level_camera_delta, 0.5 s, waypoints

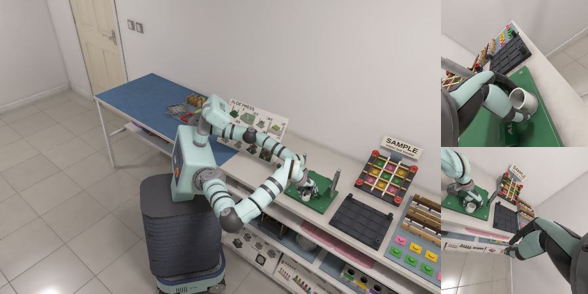R 371 928 898, 0 100 0, 95 0 30, 1, tips 13 29 105, 14 49 105, 5 36 62. L 498 1184 1152, -1 100 -4, -91 0 42, 50, tips 12 -7 105, 18 -70 106, 5 -68 105. Base. Camera 1240, 2 61 79, 100 -3 0

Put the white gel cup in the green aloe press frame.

R500500500499500500501t500501499i500498500m500500500 L501498501500500500512t500503500i500495500m496486499 B500500500
